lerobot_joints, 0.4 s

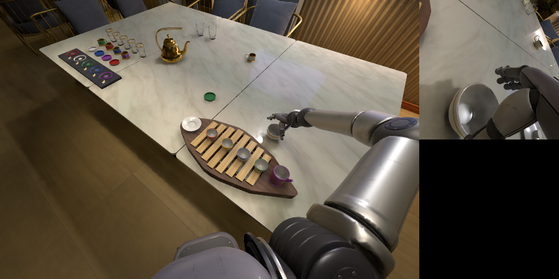R joints 122 65 13 79 -44 -12 -22, 511 -449 66, 0 0 -100, 100 0 0, 81, tips 13 -20 99, 20 106 95, 3 103 103, -12 101 98. Torso joints 762. Base. Head -15 55. Camera 120 -21 674, 56 -15 -82, -26 -97 0
{"j1.pos": 121.8, "j2.pos": 65.1, "j3.pos": 13.3, "j4.pos": 78.7, "j5.pos": -44.1, "j6.pos": -12.3, "j7.pos": -22.0, "grip.pos": 100, "thumb_x.pos": 13.3, "thumb_y.pos": -20.4, "thumb_z.pos": 99.1, "index_x.pos": 19.8, "index_y.pos": 106.0, "index_z.pos": 95.4, "middle_x.pos": 3.3, "middle_y.pos": 102.5, "middle_z.pos": 103.0, "ring_x.pos": -11.8, "ring_y.pos": 100.6, "ring_z.pos": 98.0, "t1.pos": 762.0, "forward.pos": 0.0, "left.pos": 0.0, "turn_left.pos": 0.0, "pan.pos": -15.0, "tilt.pos": 54.9}

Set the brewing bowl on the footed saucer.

{"j1.pos": 114.1, "j2.pos": 65.5, "j3.pos": 19.1, "j4.pos": 76.3, "j5.pos": -42.5, "j6.pos": -10.8, "j7.pos": -24.6, "grip.pos": 100, "thumb_x.pos": 13.4, "thumb_y.pos": -20.5, "thumb_z.pos": 99.0, "index_x.pos": 19.6, "index_y.pos": 106.4, "index_z.pos": 95.0, "middle_x.pos": 3.3, "middle_y.pos": 102.5, "middle_z.pos": 103.0, "ring_x.pos": -11.9, "ring_y.pos": 101.5, "ring_z.pos": 98.0, "t1.pos": 762.1, "forward.pos": 0.0, "left.pos": 0.3, "turn_left.pos": 0.0, "pan.pos": -15.0, "tilt.pos": 54.9}
